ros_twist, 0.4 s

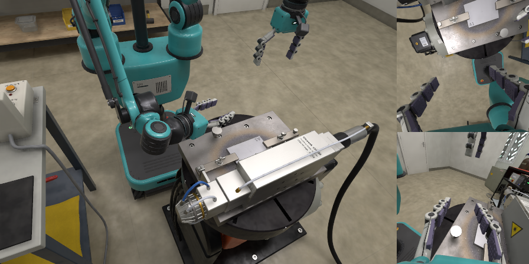R 501 126 141, -36 89 -26, 93 38 0, 62. L 432 334 233, 0 0 -100, 0 -100 0, 116. Camera 928 -163 642, -56 29 -77, 38 92 7

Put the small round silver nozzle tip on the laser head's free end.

right_twist: {linear: {x: 0.000, y: 0.000, z: -0.085}, angular: {x: 0.00, y: 0.00, z: 0.00}}
right_gripper: {position: 0.061}
left_twist: {linear: {x: -0.002, y: 0.002, z: -0.085}, angular: {x: 0.00, y: 0.00, z: 0.00}}
left_gripper: {position: 0.116}
